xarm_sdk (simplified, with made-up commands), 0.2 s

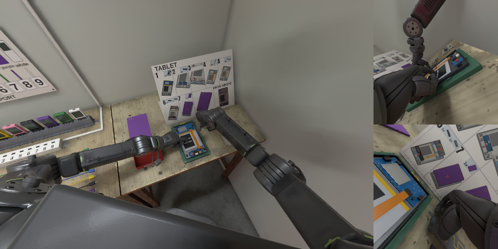R 597 47 -1, 10 -4 -99, 76 64 4, 4, tips 15 28 91, 15 51 92, 6 37 56, -8 35 50, -18 34 45. L 438 130 3, 26 -25 -93, -68 64 -36, 0, tips 27 -66 79, 24 -93 102, 5 -34 53, -8 -31 49, -19 -31 46. Base. Head 13 54. Camera 122 17 642, 57 13 -81, 22 -97 0
right.set_servo_cartesian([597.0, 47.1, -1.4, 177.4, 5.5, 129.9])
right.set_gripper_position(41)
right.move_thumb(15.0, 27.6, 90.9)
right.move_index(14.9, 50.8, 91.8)
right.move_middle(5.6, 37.3, 56.2)
right.move_ring(-8.0, 35.1, 50.4)
right.move_little(-17.9, 33.6, 45.5)
left.set_servo_cartesian([438.5, 130.4, 3.0, -159.1, -0.2, -133.7])
left.set_gripper_position(0)
left.move_thumb(27.3, -66.0, 79.1)
left.move_index(24.2, -92.7, 102.0)
left.move_middle(4.8, -33.9, 53.4)
left.move_ring(-8.1, -31.4, 49.1)
left.move_little(-18.8, -31.3, 45.7)
base.move(0.0, 0.0, 0.0)
head.move(12.9, 54.4)

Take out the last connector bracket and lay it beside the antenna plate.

right.set_servo_cartesian([597.9, 47.1, -0.8, 177.3, 14.0, 129.4])
right.set_gripper_position(48)
right.move_thumb(15.0, 27.0, 91.4)
right.move_index(15.4, 50.3, 91.9)
right.move_middle(5.6, 37.4, 56.2)
right.move_ring(-8.0, 35.2, 49.6)
right.move_little(-17.7, 33.9, 44.6)
left.set_servo_cartesian([437.7, 132.1, -4.9, -161.0, 0.1, -133.5])
left.move_thumb(27.2, -65.7, 79.4)
left.move_index(21.4, -72.4, 106.7)
left.move_middle(4.8, -33.5, 53.5)
left.move_ring(-8.4, -31.3, 49.8)
left.move_little(-18.7, -31.4, 45.9)
base.move(0.1, 0.0, 0.0)
